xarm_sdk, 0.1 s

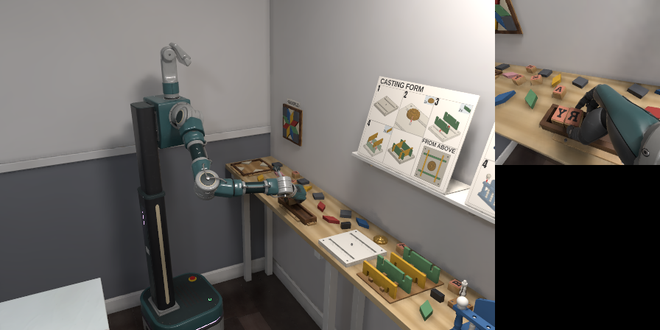R 421 -442 52, 15 61 -78, 99 -15 8, 23, tips 15 20 124, 15 70 125, 7 45 63, -10 43 56, -22 41 51. Base. Camera -670 -1804 882, 50 79 -36, 84 -54 -2
arm.set_servo_cartesian([421.1, -441.8, 51.7, 174.5, -38.4, 84.6])
arm.set_gripper_position(200)
arm.move_thumb(14.9, 20.4, 124.3)
arm.move_index(14.7, 70.4, 125.1)
arm.move_middle(6.5, 45.3, 62.7)
arm.move_ring(-9.8, 43.0, 55.8)
arm.move_little(-22.0, 41.4, 50.8)
base.move(0.0, 0.0, 0.0)

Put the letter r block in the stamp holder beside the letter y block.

arm.set_servo_cartesian([423.8, -441.6, 47.8, 177.8, -38.5, 82.5])
arm.set_gripper_position(62)
arm.move_thumb(15.7, 31.2, 122.5)
arm.move_index(16.4, 59.7, 122.4)
arm.move_middle(6.6, 44.6, 63.2)
arm.move_ring(-9.9, 43.3, 55.6)
arm.move_little(-21.6, 41.4, 50.8)
base.move(0.0, -0.1, 0.0)
